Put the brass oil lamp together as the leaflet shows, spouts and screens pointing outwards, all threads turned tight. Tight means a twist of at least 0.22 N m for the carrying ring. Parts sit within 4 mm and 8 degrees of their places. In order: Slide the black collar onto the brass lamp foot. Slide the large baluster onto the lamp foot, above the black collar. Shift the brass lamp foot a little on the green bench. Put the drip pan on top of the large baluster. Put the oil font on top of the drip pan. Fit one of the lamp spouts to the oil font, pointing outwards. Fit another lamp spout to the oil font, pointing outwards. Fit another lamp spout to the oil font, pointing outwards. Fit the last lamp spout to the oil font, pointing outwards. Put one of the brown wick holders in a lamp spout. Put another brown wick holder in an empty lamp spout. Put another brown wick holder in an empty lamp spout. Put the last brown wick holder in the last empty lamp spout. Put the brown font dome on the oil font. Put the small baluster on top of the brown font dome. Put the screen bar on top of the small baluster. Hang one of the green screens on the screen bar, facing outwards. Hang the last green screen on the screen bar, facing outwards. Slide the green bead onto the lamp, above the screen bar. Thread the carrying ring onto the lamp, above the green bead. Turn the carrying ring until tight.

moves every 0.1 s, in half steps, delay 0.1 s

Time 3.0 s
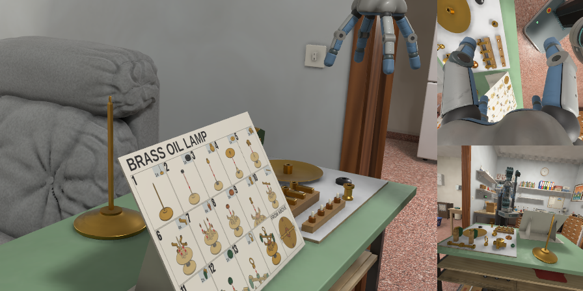C515 R582529547500600500509500400160t500407658i593500658m500593658r407500658e646482520

B498500510
R502500502 B506500502
B521500499
B536500499
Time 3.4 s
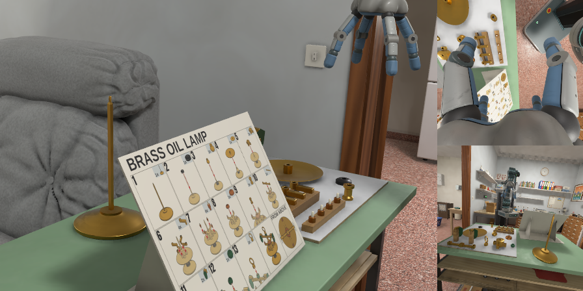C515 R580528543500600500513500401160t500407658i593500658m500593658r407500658e645482518

B546500500
B551500500
B550500500
B543500500
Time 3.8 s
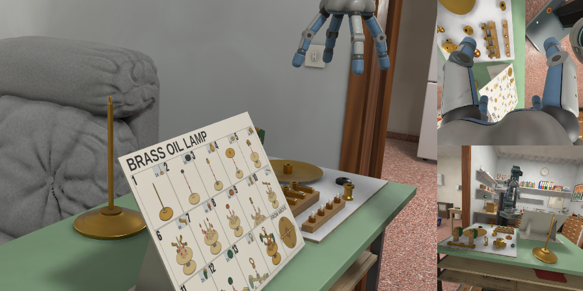C515 R561528541500600500513500401160t500407658i593500658m500593658r407500658e626482515

B531500500
B515500500
B506500493
B510500478
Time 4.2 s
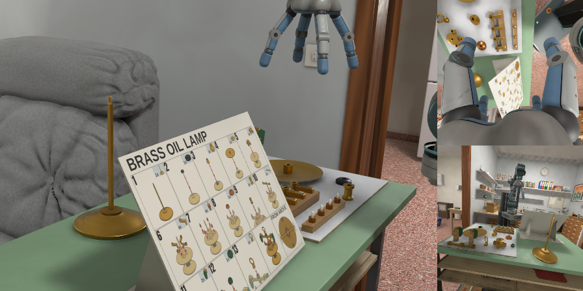C515 R547529539501600500513500401160t500407658i593500658m500593658r407500658e612482514

B518499459
R493504503 B525499446
B528498439
R502498502 B529498437
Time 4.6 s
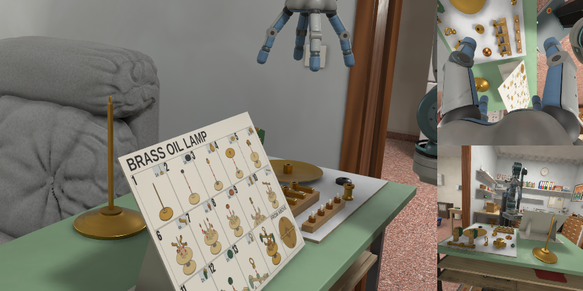C515 R547529551500600500502500400160t500407658i593500658m500593658r407500658e608482518

B528498441
R500500500 B525499452
B518499465
B510499480
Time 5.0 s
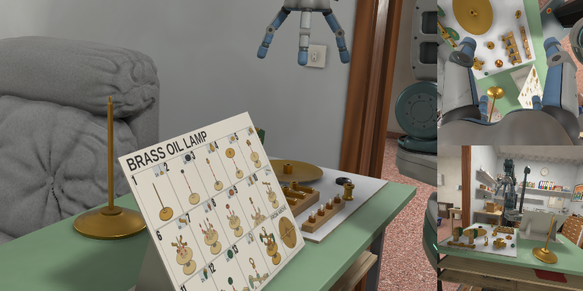C515 R548529570500600500484500401160t500407658i593500658m500593658r407500658e603482527

R502498498
R499498496 B500500499
R498500498 B501500498
B502500495
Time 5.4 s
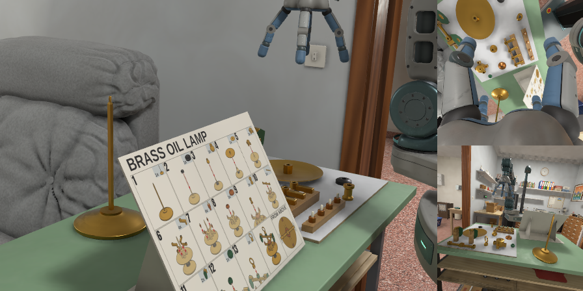C515 R548528574500600500481500402160t500407658i593500658m500593658r407500658e602482529

B503500493
B503500492
B504500491
B505500489
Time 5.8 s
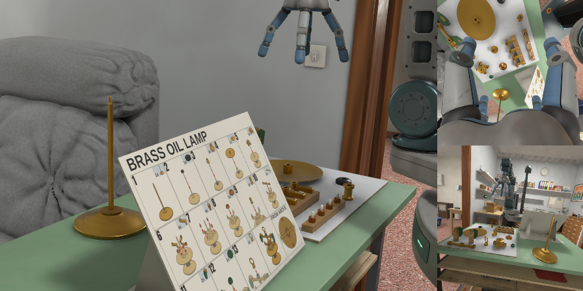C515 R549529576500600500479500402160t500407658i593500658m500593658r407500658e601482530

B505499488
B505499488
B506499487
B507499486
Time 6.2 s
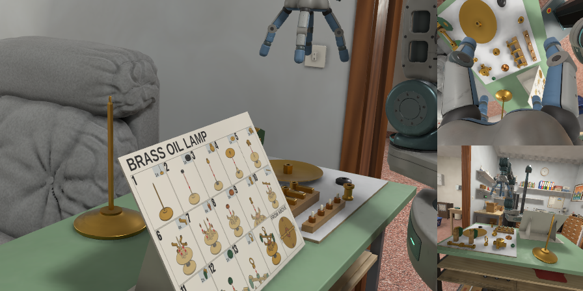C515 R550529579500600500475500403160t500407658i593500658m500593658r407500658e601482532

B508499486
B508499486
B508499485
B508499484
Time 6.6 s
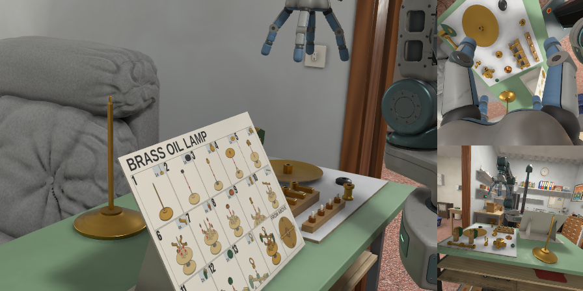C515 R551529584500600500471500404160t500407658i593500658m500593658r407500658e600482534

B508499483
B508499483
B508499483
B508499484
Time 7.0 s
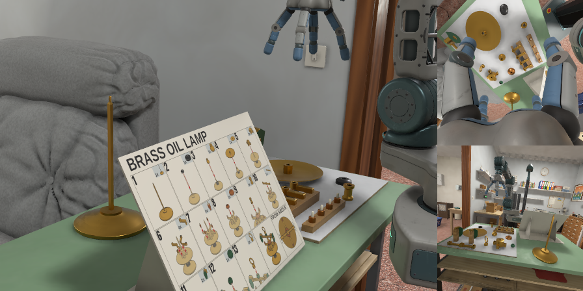C515 R553529590500600500466500406160t500407658i593500658m500593658r407500658e599482537

B508499484
B508499484
B507499484
B507499485
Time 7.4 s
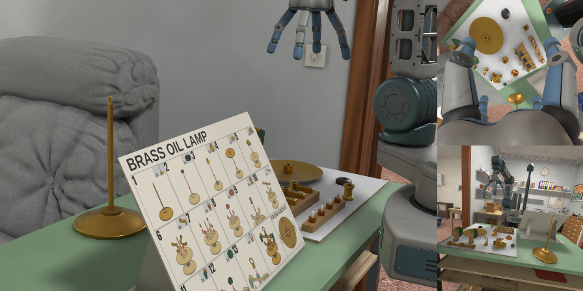C515 R555529595500600500461500408160t500407658i593500658m500593658r407500658e598482540

B507499486
B507499486
B506499487
B505499488
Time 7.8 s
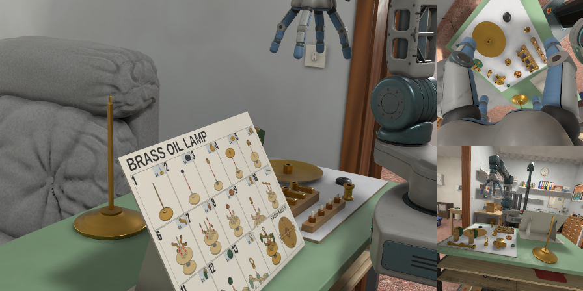C515 R557529599500600500457500410160t500407658i593500658m500593658r407500658e597482542

B505499490
B505499490
B504499492
B503499493
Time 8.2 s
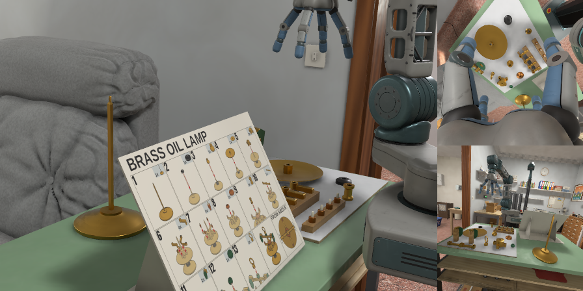C515 R558529603500600500454500411160t500407658i593500658m500593658r407500658e597482545

B502499494
B502499495
B501499496
hold
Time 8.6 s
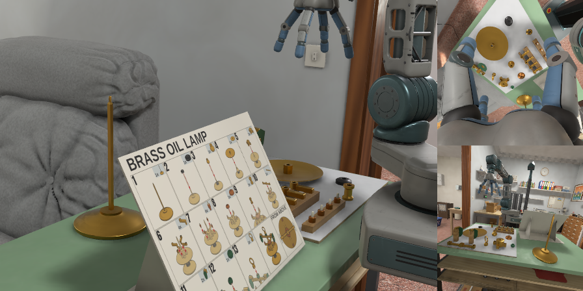C515 R559529604500600500452500412160t500407658i593500658m500593658r407500658e596482545

hold
hold
hold
B500500500
hold
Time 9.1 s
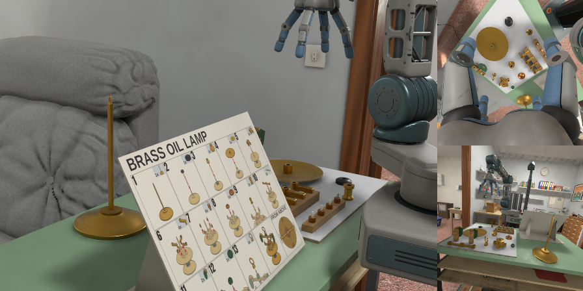C515 R559529604500600500452500412160t500407658i593500658m500593658r407500658e597482545

hold
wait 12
B501500496
B504500485
B508500474
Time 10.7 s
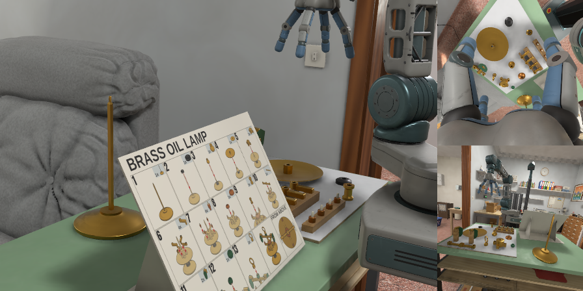C515 R560528605500600500451500413160t500407658i593500658m500593658r407500658e597482546

B508500474
B505500486
hold
hold
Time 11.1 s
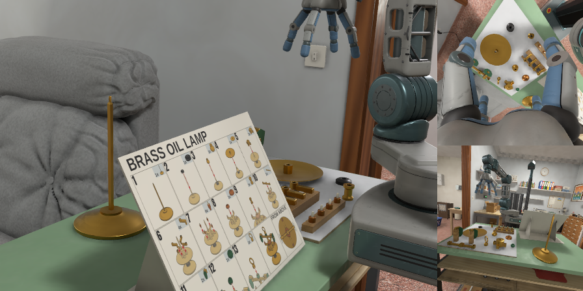C515 R565529610500600500446500416160t500407658i593500658m500593658r407500658e598482549

hold
hold
Rt500503500i501500498m500501498r494500497
Rt500503499i497500500m500497500r485500492
Rt500504499i484500505m500484505r485500492
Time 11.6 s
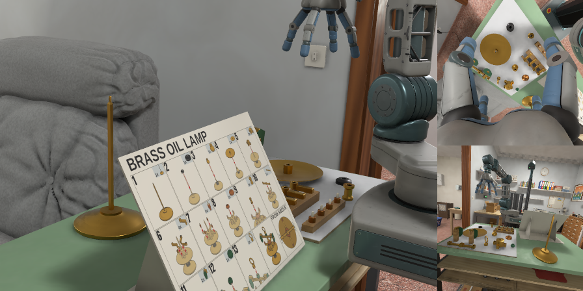C515 R564529610500600500446500416160t500408658i593500657m500593657r406500657e598482548

Rt500507500i484500505m500484505r485500491
Rt500510501i483500504m500483504r486500490
Rt500511500i483500503m500483503r486500489
Rt500509500i483500502m500483502r487500489
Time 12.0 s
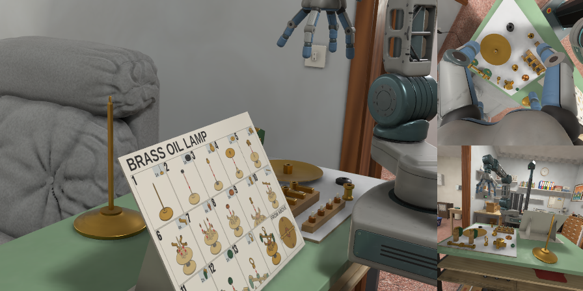C515 R564529610500600500446500416142t500416657i578500662m500578662r387500647e598482548

Ri483500502m500483502
Ri483500501m500483501r495500496
Ri483500500m500483500
Ri483500499m500483499
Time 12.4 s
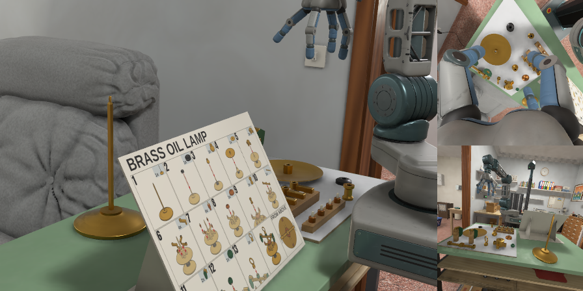C515 R565529610500600500446500416113t500425657i557500664m500557664r376500637e598482548

R498500500i483500498m500483498
R500502500i484500497m500484497
R506512499i484500496m500484496
R512524501502502500500i484500496m500487496
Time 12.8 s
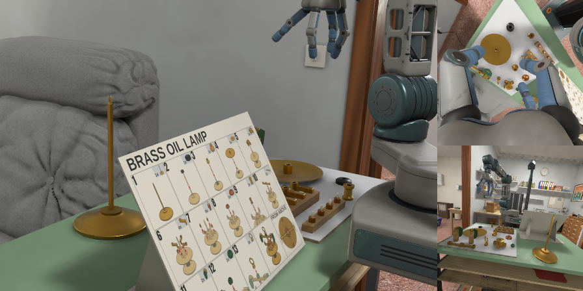C515 R564529610500600500446500416093t500425657i537500662m500537662r374500636e598482548

R516546500505504503500i484500495m500490496
R518566500509508504500i485500494
R523584499515514505500i485500493
R525596499521520507500i486500493e540504452
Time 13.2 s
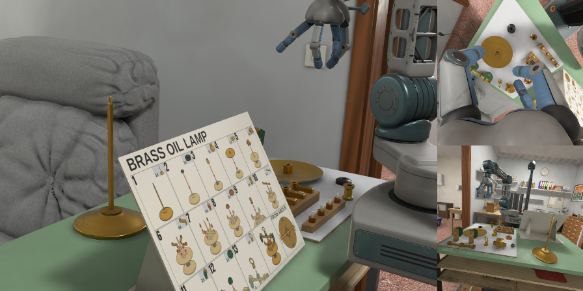C515 R568538610498600503443502418079t500425657i518500657m500523658r374500636e601482544

R527602500524524510500i486500492
R527604500525524508500i487500491
R523606497527524506500i487500491
R521602499527522506500i488500490
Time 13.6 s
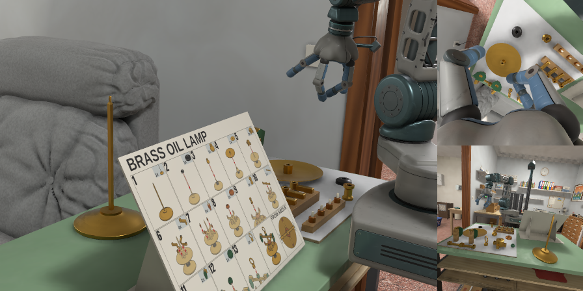C515 R573560611495598520430510429078t500425657i501500648m500522657r374500636e609483535

R517580498521518505500i488500490
R511556498514514501500i489500489e521498515
R508546500512512501500i490500489e543492545
R510544500512510501500i491500489e541490554
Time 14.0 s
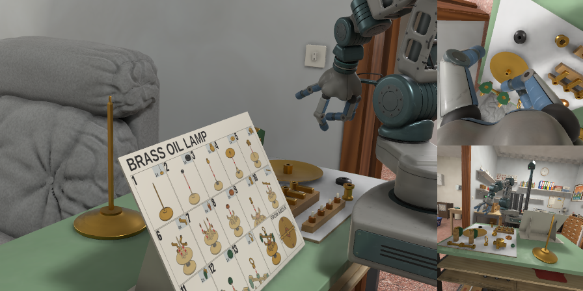C515 R577579611496593536420519443078t500425657i485500634m500522657r374500636e614482536

R510552500514510501500i494500491e517492553
R507568497516514502500i496500492e485500556
R509582496518516502500i498500494e455510555
R509584498516514502500i498500494e434522548
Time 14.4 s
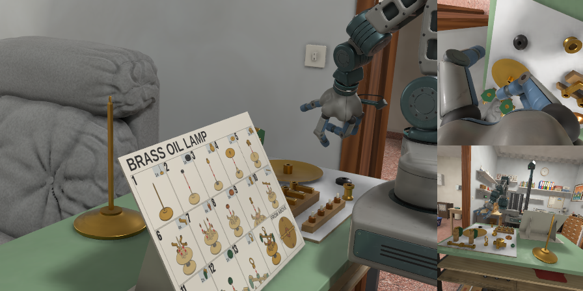C515 R579590611499589545416523451078t500425657i478500624m500522657r374500636e615482545

R507578497512510501500i499500494e430532539
R504560499i499500495e451532528
R502540500i499500495e471526518
R500520500502500500500i500500495e486514509
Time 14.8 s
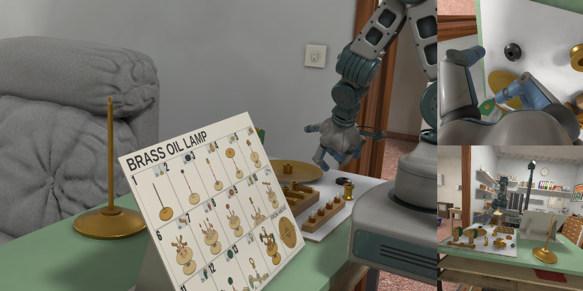C515 R581606611502585552412527460078t500425657i476500617m500522657r374500636e601487554

Ri500500495
R498500500500500500500i500500495
R500500500i500500495
Ri500500495m500494500
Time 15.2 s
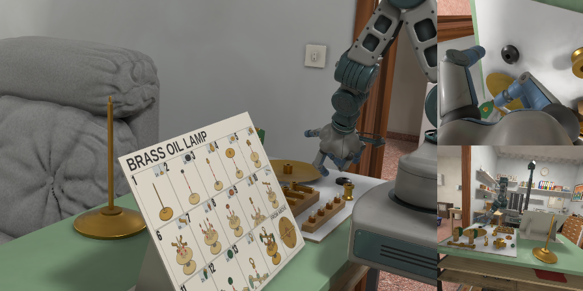C515 R581608611502585553412527461078t500425657i476500611m500522657r374500636e599489555

Ri500500494m500485493
Ri500500495m500485493
Ri500500494m500486492
Ri501500495m500487492
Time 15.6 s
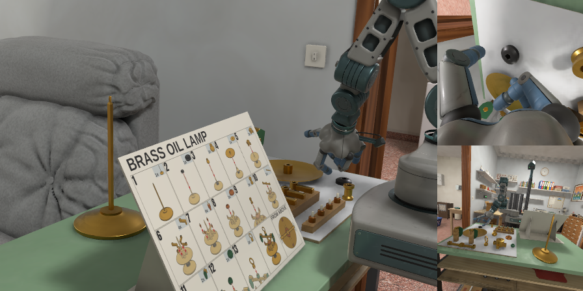C515 R581608611502585553412527461066t500425657i476500604m500511653r374500636e599489555

Ri501500495m500487491
Rm500488490
Ri500500499m500489492
hold
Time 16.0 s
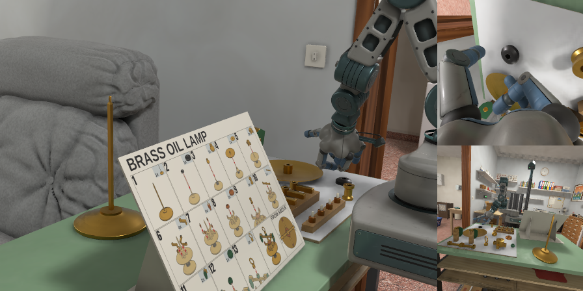C515 R581608611502585553412527461051t500425657i476500598m500495643r374500636e599489555

Rm500496497
hold
hold
R500512500
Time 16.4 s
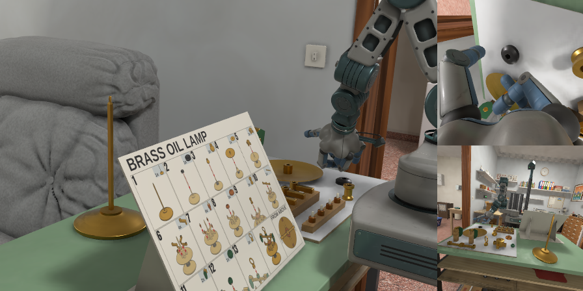C515 R581608611502585553412527461044t500425657i476500599m500489638r374500636e599489555

R502528500
R502544502
R500550500
R500544500
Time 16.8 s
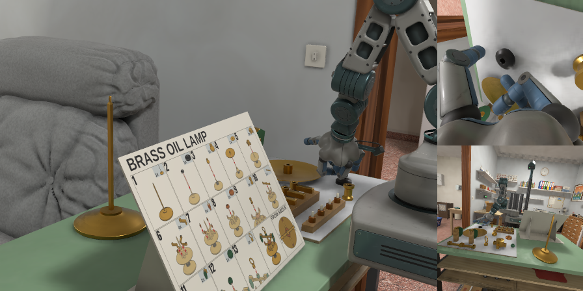C515 R581615612503585553412527461044t500425657i476500599m500488637r374500636e594492558

R500530498
R500514498
hold
R500500500
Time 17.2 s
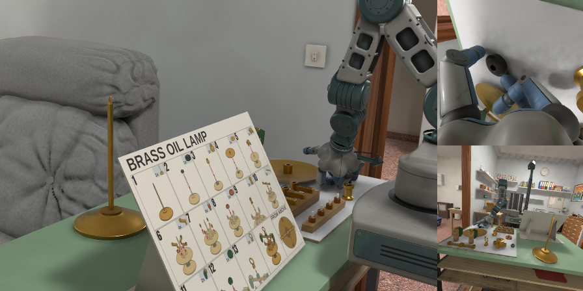C515 R581621611502585553412527461044t500425657i476500599m500488637r374500636e588497561

hold
Rt500511500
Rt500513501
Rt500512500
Rt500512500
Rt500514500
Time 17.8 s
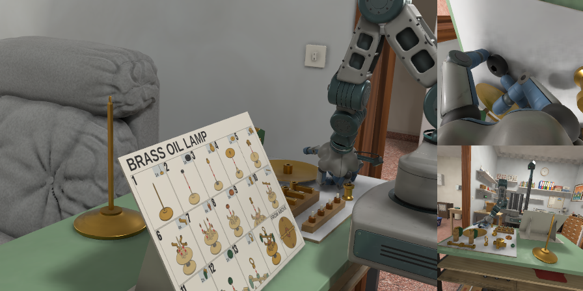C515 R581621612503585553412527461036t500434658i476500599m500489638r374500636e588497561

Rt500515500
Rt500515499m500497498
Rt500515499m500495497
hold
hold
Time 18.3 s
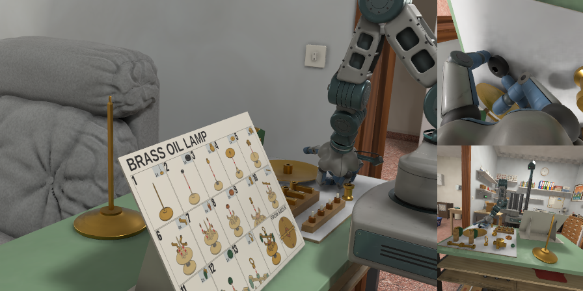C515 R581620612503585553412528461034t500437658i476500599m500491639r374500636e588497561

R496492499
R490478498e522484486
R473464494500498500500
R453456489500496500500e527482461
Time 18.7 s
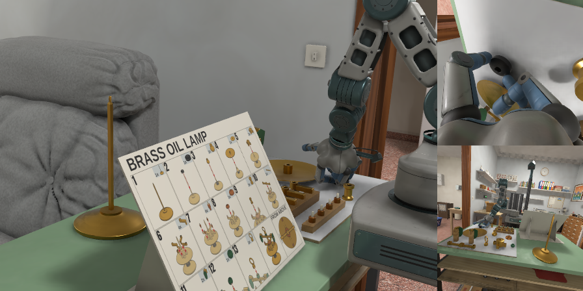C515 R580617611503585553412527460033t500441658i476500599m500493642r374500636e590496560

R428450482500492502500e523480460
R417446475500490502500e510478465
R408448473498484502500
R406450470498478502500
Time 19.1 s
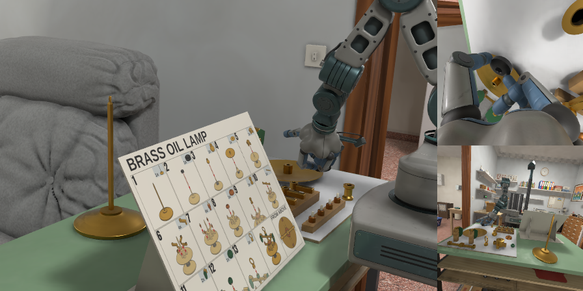C515 R564606607498585553415526455033t500441658i476500599m500494643r374500636e594491552

R409450465498472502500
R410450463495470503500
R410450463495468503500
R410452461495468503500
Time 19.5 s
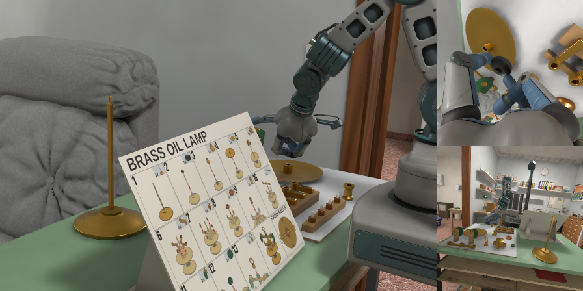C515 R544596599486586548426523437033t500441658i476500599m500494643r374500636e596487548

R409452457497468503500
R410452455495468503500
R414452456496468501500
R414452454496468501500
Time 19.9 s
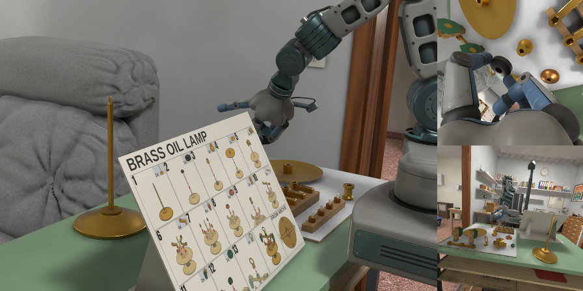C515 R524585589474587541443520421033t500441658i476500599m500494643r374500636e596485547

R413452451495468503500
R415452450496466501500
R417454448496468501500
R416454446496468501500
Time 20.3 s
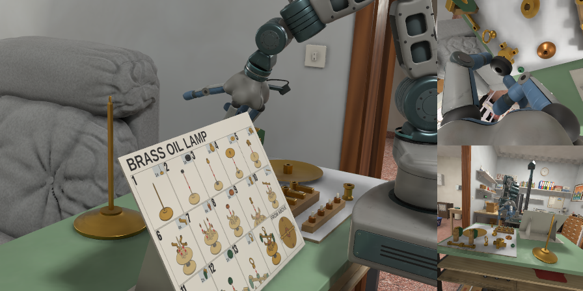C515 R506575578465588531464517408033t500442658i476500599m500494643r374500636e592485546

R416454446496468501500
R418454444496468501500
R419454441496468501500
R420454439496468501500
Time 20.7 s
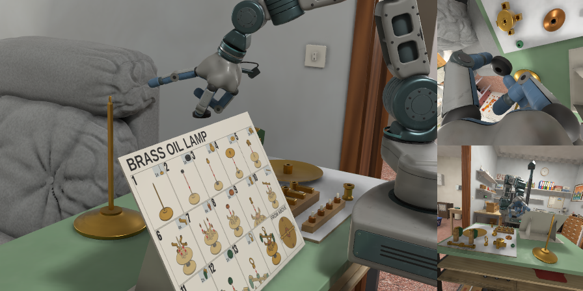C515 R488565565459589518487514402033t500442658i476500599m500494643r374500636e584485546

R420456439494468499500
R422456437494468499500
R424456436496470501500
R425456432496472501500e434522493
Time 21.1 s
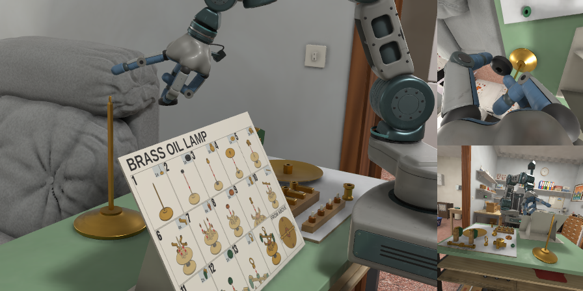C515 R471555551457590505511510401033t500442658i476500599m500494643r374500636e572487545

R426458430498478500500
R430462431498482500500
R437468432498488502500
R448476441498494502500
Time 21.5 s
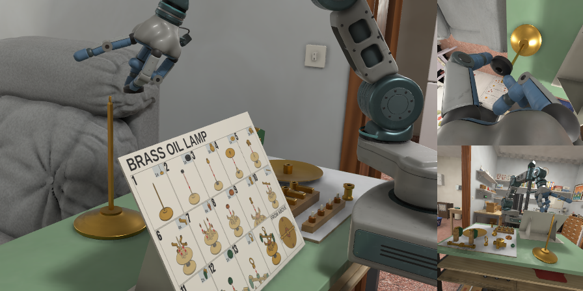C515 R454546534458590496527508404033t500442658i476500599m500494643r374500636e553492540

R463484457
R476494470500498500500
R489498485
hold
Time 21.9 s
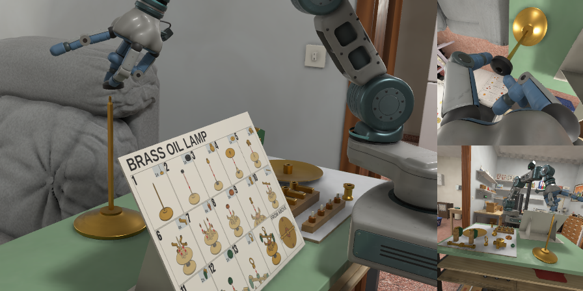C515 R448544527458591495528508404033t500442658i476500599m500494643r374500636e547494537

hold
hold
R500500500500500502500
R498504500497500503500
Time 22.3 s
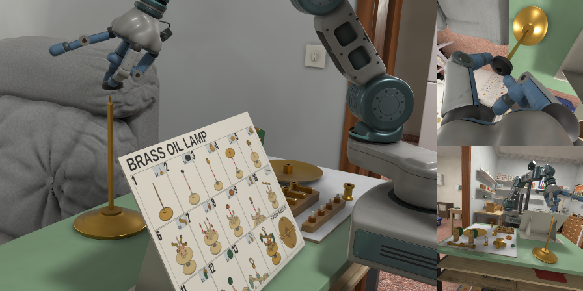C515 R448544527457590495528508404033t500442658i476500599m500494643r374500636e547494537

R498508498495500505500
R498510498495498505500
R500510498497498505500
R500512498497500503500
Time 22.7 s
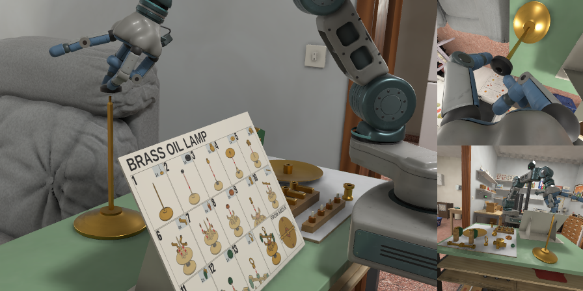C515 R447546526455589492529506404033t500442658i476500599m500494643r374500636e548494538

R500512498497500503500
R498510498
R500510498498500502500
R500512500497500503500
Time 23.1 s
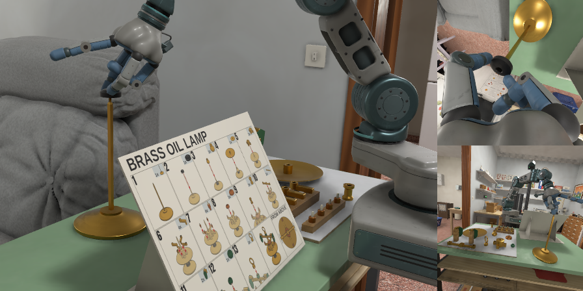C515 R447548526453588490529505404033t500442658i476500599m500494643r374500636e550494539

R500512502
R500510500
R500510498
R500510500
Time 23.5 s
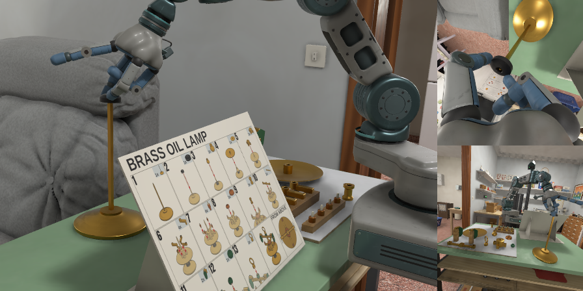C515 R447551526452587489529504404033t500442658i476500599m500494643r374500636e551494539

R500510502
R500510500
hold
hold
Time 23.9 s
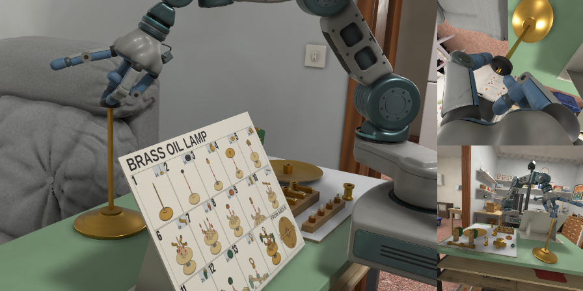C515 R447553525452587489529504404033t500442658i476500599m500494643r374500636e550494539

hold
R502510500
R502526500
R502546502
